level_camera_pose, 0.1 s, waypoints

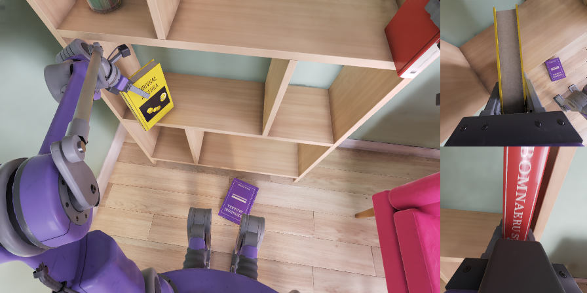R 408 238 396, 14 14 98, 99 0 -14, 32. L -270 582 491, 28 90 34, 79 -1 -62, 32. Head 8 64. Camera 1269, 0 90 44, 100 0 0
R602560349514514598599500486032 L432645373528590534579499438032 E500500

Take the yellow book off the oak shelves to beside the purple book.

R602559349514514598599500486000 L432643369527590534579500438000 E500499
